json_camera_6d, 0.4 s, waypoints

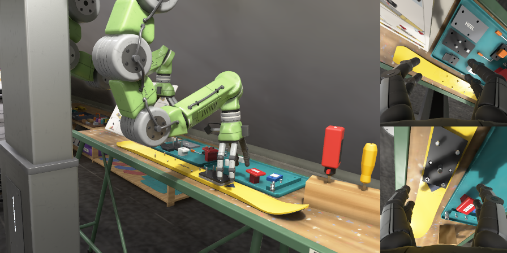R 137 130 1028, 9 99 14, 45 -17 88, 126, tips 18 -74 147, 18 73 147, -18 73 147, -18 -73 147. L -117 -38 1411, -4 98 20, 94 11 -31, 94, tips 18 55 147, 18 -55 147, -18 -55 147, -18 55 147. Base. Camera 1249, 4 -98 -20
{"right": {"position": [0.137, 0.130, 1.028], "rotation": [-0.891, 0.013, 0.454, 0.446, -0.168, 0.879], "gripper": 0.126, "thumb": [0.018, -0.074, 0.147], "index": [0.018, 0.073, 0.147], "middle": [-0.018, 0.073, 0.147], "ring": [-0.018, -0.073, 0.147]}, "left": {"position": [-0.117, -0.038, 1.411], "rotation": [0.329, -0.178, 0.927, 0.943, 0.105, -0.314], "gripper": 0.094, "thumb": [0.018, 0.055, 0.147], "index": [0.018, -0.055, 0.147], "middle": [-0.018, -0.055, 0.147], "ring": [-0.018, 0.055, 0.147]}, "base": [0.000, 0.000, 0.000]}

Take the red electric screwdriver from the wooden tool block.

{"right": {"position": [0.145, 0.120, 1.022], "rotation": [-0.892, 0.006, 0.452, 0.446, -0.162, 0.880], "gripper": 0.110, "thumb": [0.018, -0.061, 0.147], "index": [0.018, 0.062, 0.147], "middle": [-0.018, 0.062, 0.147], "ring": [-0.018, -0.062, 0.147]}, "left": {"position": [-0.117, -0.038, 1.411], "rotation": [0.329, -0.178, 0.927, 0.943, 0.105, -0.315], "gripper": 0.094, "thumb": [0.018, 0.055, 0.146], "index": [0.018, -0.055, 0.147], "middle": [-0.018, -0.055, 0.147], "ring": [-0.018, 0.055, 0.147]}, "base": [0.000, 0.000, 0.000]}
